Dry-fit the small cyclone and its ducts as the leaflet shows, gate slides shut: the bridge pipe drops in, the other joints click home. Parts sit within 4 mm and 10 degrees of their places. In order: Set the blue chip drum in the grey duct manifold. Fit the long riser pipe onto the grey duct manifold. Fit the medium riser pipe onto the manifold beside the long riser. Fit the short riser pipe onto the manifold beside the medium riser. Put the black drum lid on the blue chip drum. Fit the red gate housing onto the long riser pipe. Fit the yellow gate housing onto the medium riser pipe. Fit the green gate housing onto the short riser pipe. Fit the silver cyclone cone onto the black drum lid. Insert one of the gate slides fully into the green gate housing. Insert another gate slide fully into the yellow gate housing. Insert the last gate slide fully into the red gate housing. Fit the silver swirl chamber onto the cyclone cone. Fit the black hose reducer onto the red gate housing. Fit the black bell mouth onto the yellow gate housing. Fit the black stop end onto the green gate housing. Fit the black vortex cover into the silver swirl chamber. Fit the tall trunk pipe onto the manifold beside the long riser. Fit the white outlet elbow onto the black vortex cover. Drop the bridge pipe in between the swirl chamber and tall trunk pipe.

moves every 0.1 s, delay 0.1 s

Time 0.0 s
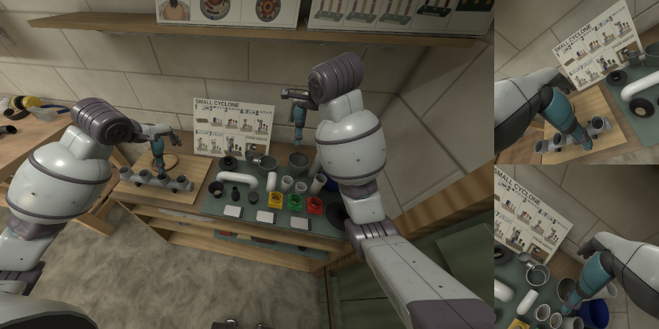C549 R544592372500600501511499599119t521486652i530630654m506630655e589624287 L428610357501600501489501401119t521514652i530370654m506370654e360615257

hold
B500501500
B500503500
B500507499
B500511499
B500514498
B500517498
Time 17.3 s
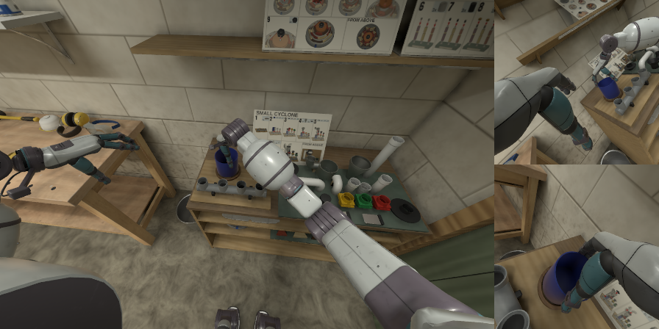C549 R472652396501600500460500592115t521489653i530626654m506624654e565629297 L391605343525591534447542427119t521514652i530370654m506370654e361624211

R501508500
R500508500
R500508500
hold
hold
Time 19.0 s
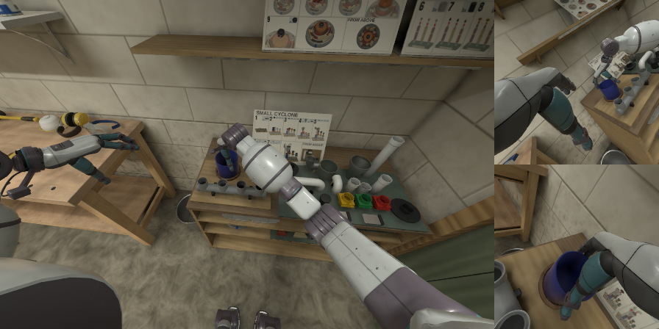C549 R472657397501600500460500592119t522479648i530635651m506634652e564630296 L391605343525591534447542427119t521514652i530370654m506370654e361623210

Ri500499501
hold
hold
R500494500t500505502i500494502m500497502
R500484500t500508503i500491503m500493502
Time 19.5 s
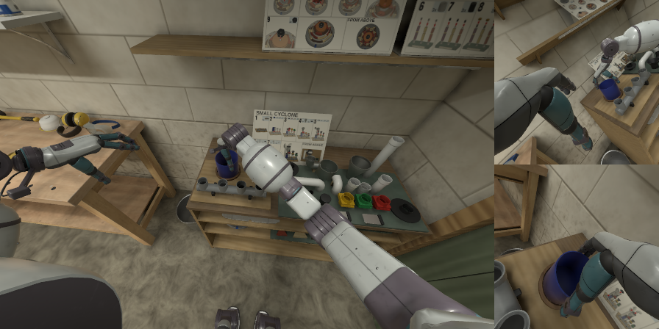C549 R472657397501600500460500592119t522482650i530634652m506634652e564630296 L391605343525591534447542427119t521514652i530370654m506370654e361624211

R506473499t500510504i500489503m500490502
R517466497t499508502i500491501m500489501
R532470495500501500500t499507501i500492500m500489500
R546483492t500506500i500492500m500489500e536499493
R554496490499501500500t500507500i500491500m500490500e543503486
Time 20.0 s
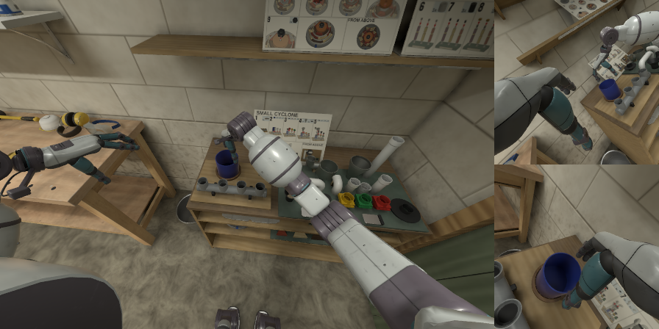C549 R482643395501600501460500592103t521495654i530618655m506619654e569628298 L391605343525591534447542427119t521514652i530370654m506370654e361624211

R557500491500501500500t500509500i500490500m500490500e544503482
R556499491500501500500t500510500i500489500m500489500
R555499491499501500500t500510500i500489500m500489500
R555500490499501500500t500510500i500495500m500495500
R555500490499501500500t500509500i500496500m500496500 L500500500
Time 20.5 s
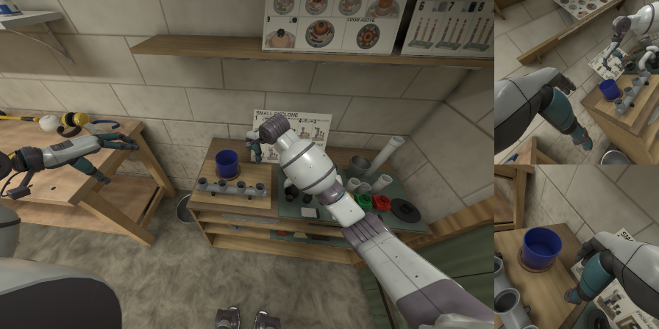C549 R510642390501600501462499592072t522509654i530602655m506602655e591629288 L391604343525591534447542427119t521514652i530370654m506370654e361624211

R555500490i500494500m500496500
R555499491499501500500t500498500i500499500m500499500
R555500490499502500500t500500499i500500499m500499500
R555499491t500502500i500502500m500501500
R555499490t500503500
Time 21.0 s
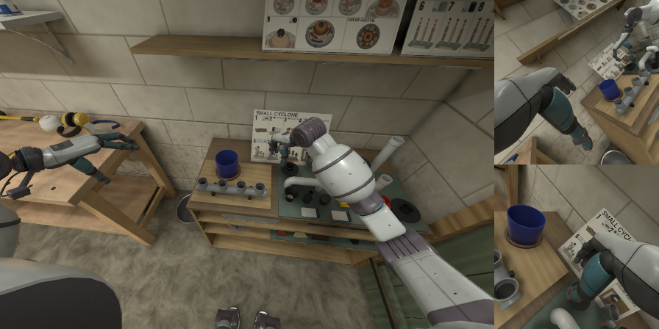C549 R539642385501600501464500593064t522514653i530599654m506599655e611627275 L391604343525591534447542427119t521514652i530370654m506370654e361624210

R555499491500501500500
R555500490500502500500
R555500490
R555499491
R555499491499501500500
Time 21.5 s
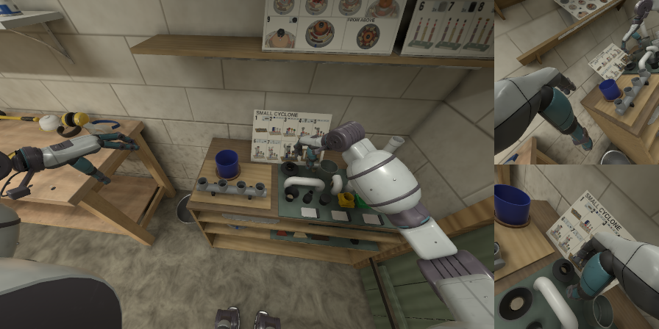C549 R568642380501600501466499594062t522517653i530600655m506599655e629622261 L391604343525591534447542427119t521514652i530370654m506370654e361624211

R555499491
R555499490500501500500
R555499490500502500500
R555499490
R555499491
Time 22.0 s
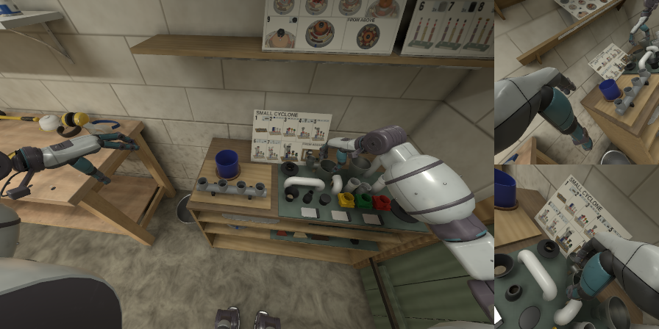C549 R596641375500600500468500595062t522517653i530600655m506600655e643613247 L391604343525591534447542427119t521514652i530370654m506370654e361624211

R555499491500501500500
R555500490
R555499490500501500500
R555499490
R554499491500502500500
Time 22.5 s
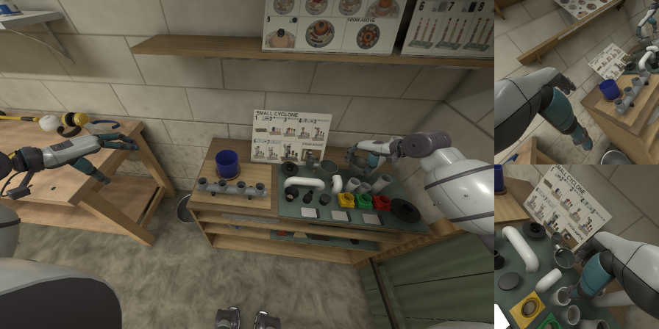C549 R625641370500600501469499595062t522517653i530600655m506600655e653604236 L391604343525591534447542427119t521514652i530370654m506370654e361624211

R554499491
R555499490
R554501490499501499500
R551504491
R540510493500501500500
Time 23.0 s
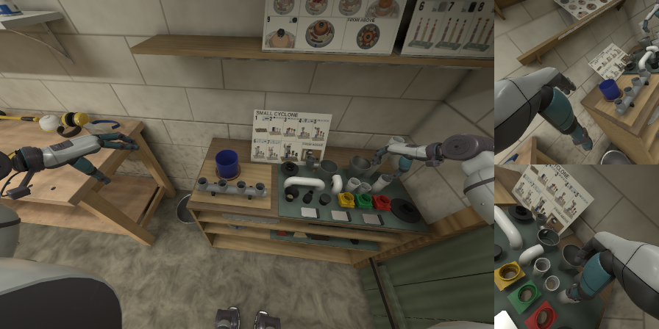C549 R653641365500600500471500596062t522517653i530600655m506600655e658595229 L391604343525591534447542427119t521514652i530370654m506370654e361624211

R523516496
R508517498
R502509500
hold
hold
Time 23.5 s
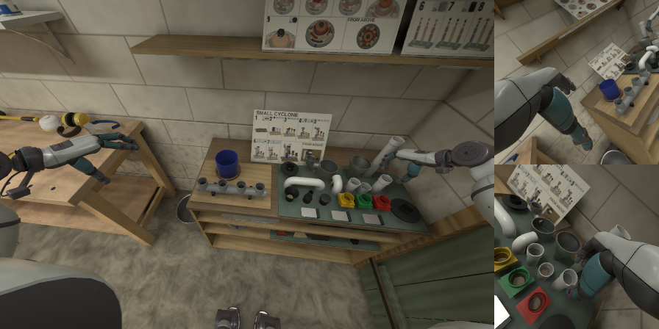C549 R662647363500600500472499596062t522517653i530600655m506600655e658596227 L391604343525591534447542427119t521514652i530370654m506370654e361623210

hold
R499506499
R498512498
R498516498
R499516499t500502500i500498500m500498500
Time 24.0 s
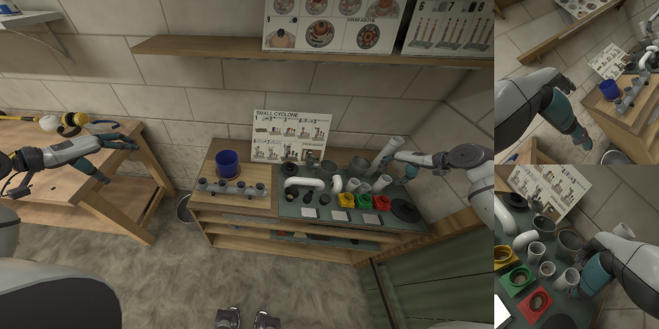C549 R662650363500600500472500596062t522517653i530600655m506600655e658597227 L391604343525591534447542427119t521514652i530370654m506370654e361623211

R500515500t500505500i500495500m500495500
R500513500t500508500i500492500m500491500
R500508500t500510500i500490500m500490500
Rt500506500i500493500m500498500
Rt500508499i500494499m500497499
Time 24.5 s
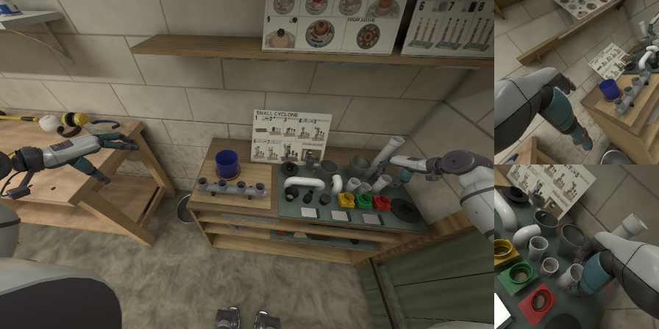C549 R662656363500600500472500596044t522526654i530590655m506590655e656600227 L391604343525591534447542427119t521514652i530370654m506370654e361623210

Rt501520495i500487497m500493498
Rt503533490i500479494m500488496
Rt504534489i499477493m500489497
Rt504534489i499474493m501487497
hold
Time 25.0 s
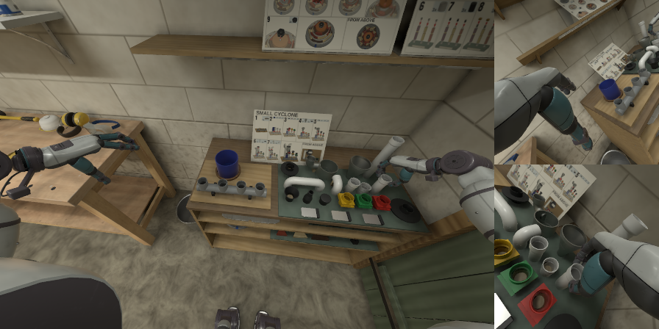C549 R662656363500600500472500596038t521530653i530589654m505587654e656600227 L391604343525591534447542427119t521514652i530370654m506370654e361623211

R500498500
R500490500i499476493m500488496
R500479500t503531491i499478494m500489497
R500467500t503528492i499480495m500490497
R498459500t503526493i499481495m501491497
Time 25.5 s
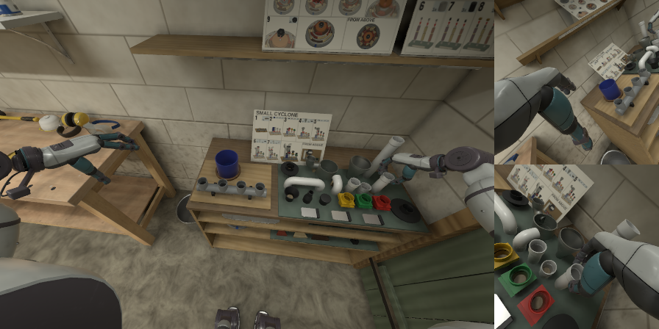C549 R661650363500600500472500596038t521529653i530588655m505587654e657598226 L391604343525591534447542427119t521514652i530370654m506370654e360623210

R492452500t502524494i499483496m501492498
R485449500t502517496i499486497m501494498
R472453500t501514497i499488498m500495499
R462460500t502517496i499487497m500494498
R453469500499499500500t502523494i499483495m500493497
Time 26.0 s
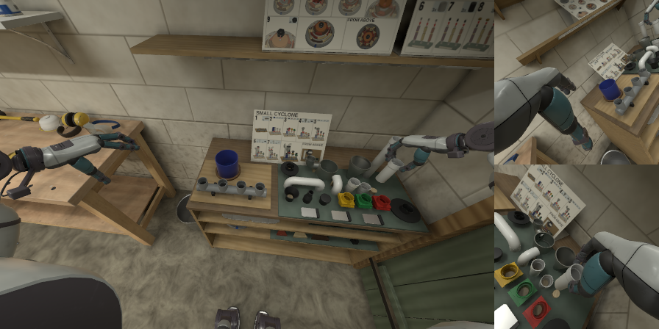C549 R653626363500600501472500596039t522528653i530588655m506587654e661589226 L391604343524591534447542427119t521514652i530370654m506370654e360623211

R448476500500498501500t503527493i500481495m501491497
R445483501t503530491i500480494
R444489500500499501500t503533490i500478494m501490497
R444494500
R443498500500498500500
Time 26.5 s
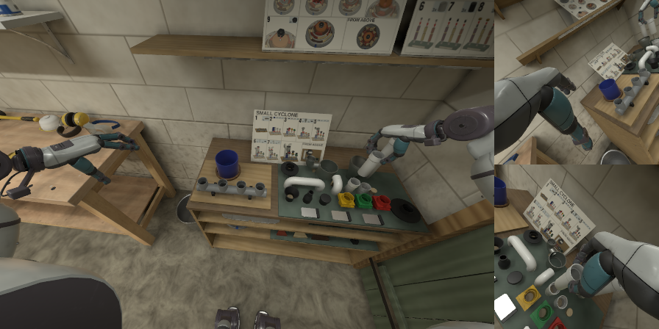C549 R625616362500600500470500595038t522529653i531587654m506586654e661589230 L391604343524591534447542427119t521514652i530370654m506370654e360623211

R442501500
R442503500t503531491i498479494
R443503500500499501500t503530491i498480494m500491497
R443503500500498501500t503529492i499480495
R443503500500498501500
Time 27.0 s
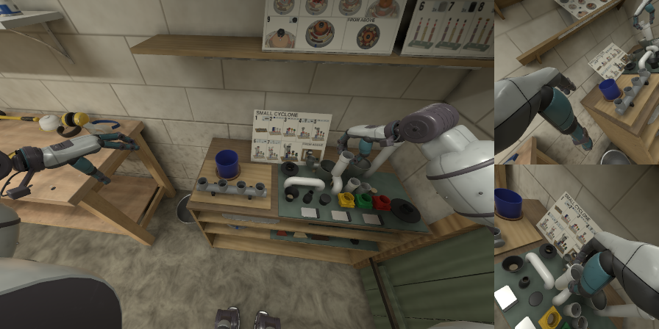C549 R595617362500600500468500595038t521529653i530588654m505586654e655598240 L391604343524591534447542427119t521514652i530370654m506370654e360623211

R442503500t503528492i499481495
R442503500i499481495m501492497
R442502500500499500500t503527493
R442503500500498500500
R443503500
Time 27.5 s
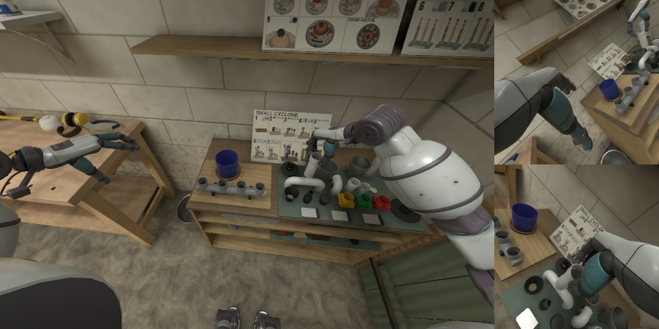C549 R565618362500600500466500594038t521529653i530588655m506586654e643609255 L391604343524591534447542427119t521514652i530370654m506370654e360623211

R443503500
R443503500500499500500
R442503500500498500500
R442503500
R442502500500499501500
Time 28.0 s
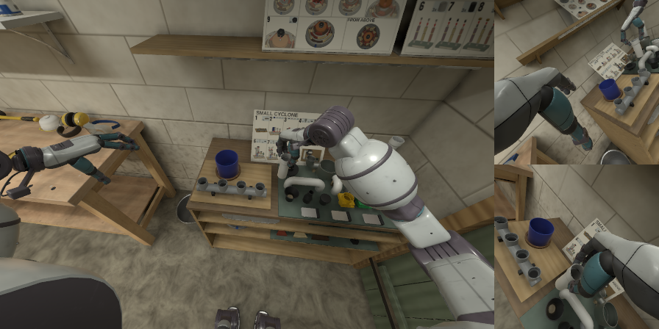C549 R535620362500600500464500593038t521528653i530588655m506586654e626618272 L391604343524591534447542427119t521514652i530370654m506370654e360623211

R442503500500498501500
R442503500
R443503499
R443502500501499500500
R443502500
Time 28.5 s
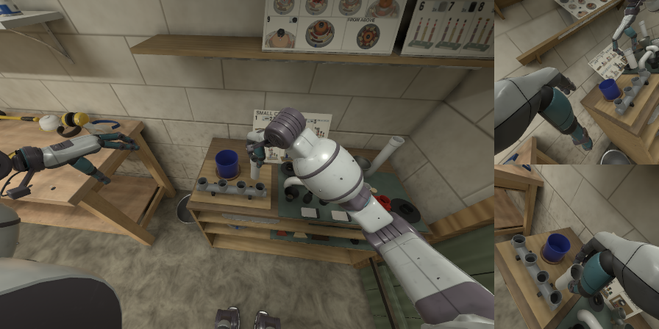C549 R505622362500600500462500593038t521528653i530588655m506586654e604624286 L391604343524591534447542427119t521514652i530370654m506370654e360623210

R442503500500498500500
R443503499
R445506500e460499517
R451511499501499500500e475490520
R468516500e491491512
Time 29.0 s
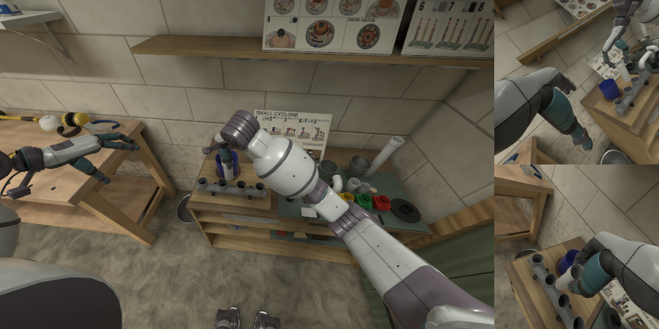C549 R476624362500600500460500592038t521528653i530588655m506586654e581626297 L391605343524591534447542427119t521514652i530370654m506370654e361623211

R486520500e499500500
R498514500
hold
R501500500500500501500
hold
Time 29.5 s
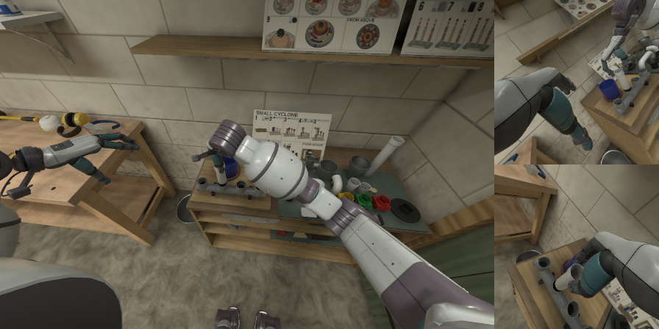C549 R470630362500600500460500592038t522528653i530588655m506586654e578624299 L391604343524591534447542427119t521514652i530370654m506370654e360624211

R500501500
R500505499
R500509498
R500510498t504528493
R500509499
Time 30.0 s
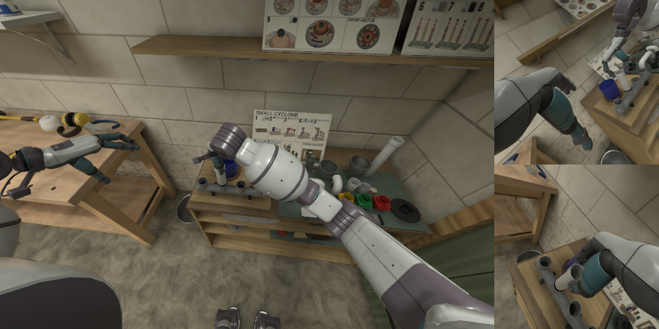C549 R470633362500600500460500592038t522528653i530588655m506586654e579625298 L391605343525591534447542427119t521514652i530370654m506370654e361624211

R500510500
R500511500
R500512500
R500513500
R500514500t502527493m501492498
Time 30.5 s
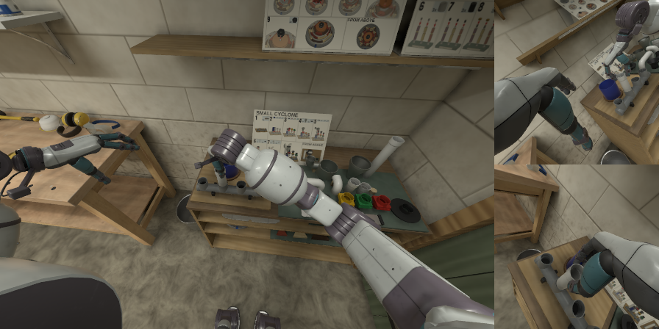C549 R470638362500600500460500592038t522528653i530588655m506586654e579627296 L391604343525591534447542427119t521514652i530370654m506370654e361624211

R500516499
R500516499500500500500t502529492m500491498
Rt502531491i499479495
Rt502533490i499478494m501490497
hold
